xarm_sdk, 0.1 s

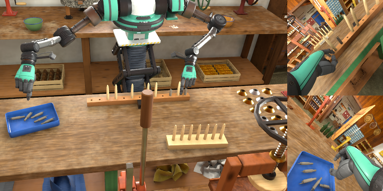R 558 -661 148, 27 -17 -95, 96 -8 29, 17, tips 15 24 124, 15 69 125, 7 44 69, -10 40 63, -22 39 57. L 489 140 16, 18 -9 -98, -88 43 -20, 0, tips 32 -78 95, 29 -118 117, 5 -40 64, -10 -38 59, -22 -37 55. Base. Camera 1654 -502 913, -76 26 -59, 29 96 6
right.set_servo_cartesian([558.0, -660.6, 148.3, 163.2, 8.3, 82.9])
right.set_gripper_position(152)
right.move_thumb(14.9, 24.4, 124.4)
right.move_index(14.8, 69.3, 125.3)
right.move_middle(6.8, 43.8, 68.9)
right.move_ring(-10.2, 40.0, 63.3)
right.move_little(-21.6, 39.5, 56.8)
left.set_servo_cartesian([489.4, 139.7, 16.2, -168.5, 0.1, -116.2])
left.set_gripper_position(0)
left.move_thumb(32.3, -77.8, 94.6)
left.move_index(29.0, -117.9, 117.3)
left.move_middle(5.3, -39.7, 64.0)
left.move_ring(-9.5, -37.7, 58.7)
left.move_little(-22.0, -37.4, 54.8)
base.move(0.0, 0.0, 0.0)

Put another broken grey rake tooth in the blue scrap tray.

right.set_servo_cartesian([579.4, -614.0, 154.9, 164.8, 8.2, 86.6])
right.set_gripper_position(150)
right.move_thumb(15.3, 24.7, 124.4)
right.move_index(14.9, 68.7, 125.2)
right.move_middle(5.8, 43.6, 70.5)
right.move_ring(-10.3, 40.2, 64.4)
right.move_little(-22.1, 40.2, 58.1)
left.set_servo_cartesian([485.4, 141.9, -4.2, -170.6, 0.3, -116.0])
left.move_thumb(32.2, -77.9, 94.4)
left.move_index(29.0, -106.9, 122.3)
left.move_middle(5.3, -39.8, 63.9)
left.move_ring(-9.5, -37.7, 58.6)
left.move_little(-21.9, -37.4, 54.7)
